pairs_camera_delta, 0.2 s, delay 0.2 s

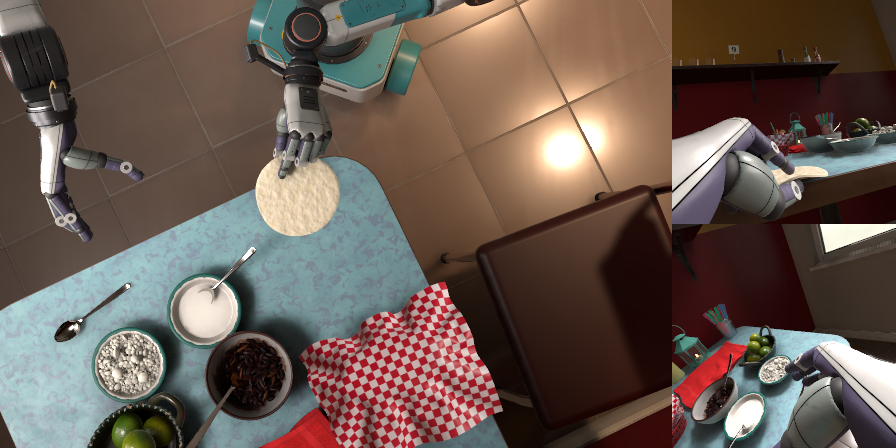R -322 -28 1057, 69 54 48, -64 76 8, 93, tips 15 -10 122, 21 103 119, 4 105 123, -13 105 119, -28 101 98. L -86 -95 1231, -31 82 48, -36 -56 74, 0, tips 21 -39 122, 21 -63 123, 7 -36 87, -9 -31 79, -18 -32 71. Camera 1971, 0 -6 -100

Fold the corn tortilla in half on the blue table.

R: position x=-2 y=+1 z=+1 rotation rx=+0.0 ry=+0.0 rz=+0.1 | L: position x=-1 y=+1 z=+0 rotation rx=+0.0 ry=+0.0 rz=+0.1 thumb thumb_x=+0 thumb_y=+0 thumb_z=+0 index index_x=+0 index_y=+8 index_z=-2 middle middle_x=+0 middle_y=+0 middle_z=+0 ring ring_x=+0 ring_y=+0 ring_z=+0 little little_x=+1 little_y=+0 little_z=+0
